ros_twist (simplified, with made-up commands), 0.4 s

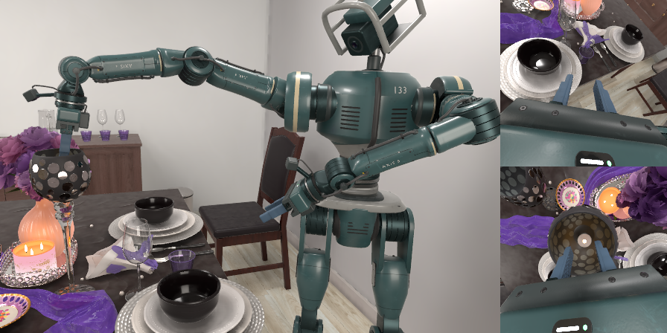R 391 -761 385, 9 -16 -98, -84 -55 2, 42. L 315 -265 253, -18 -79 -59, -98 15 9, 39. Camera 1198 -189 591, -96 -14 -24, -15 99 3

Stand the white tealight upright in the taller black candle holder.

right_twist: {linear: {x: -0.023, y: 0.032, z: 0.110}, angular: {x: -0.40, y: -0.27, z: 0.00}}
right_gripper: {position: 0.048}
left_twist: {linear: {x: 0.000, y: 0.000, z: 0.000}, angular: {x: 0.00, y: 0.00, z: 0.00}}
left_gripper: {position: 0.039}
